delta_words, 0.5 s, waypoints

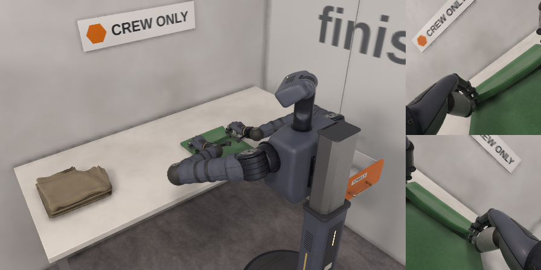R 106 1045 1736, -37 79 49, -47 -61 63, 0, tips 17 43 122, 21 59 126, 4 56 125, -12 56 121, -27 56 109. L -78 1045 1615, -34 79 51, 44 61 -66, 0, tips 19 -45 121, 21 -61 126, 4 -55 124, -13 -56 122, -28 -57 109. Base. Camera 1877, -2 51 86, 100 4 0

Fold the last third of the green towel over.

R right 3 down 1 near 5 tipnear 6 tipright 5 open 24t498484502i500508499m500511500r500512500l499514500 L right 3 down 1 near 5 tipnear 6 tipright 4 open 24t496518503i499494500m500488501r500488500l500487500 B500500500
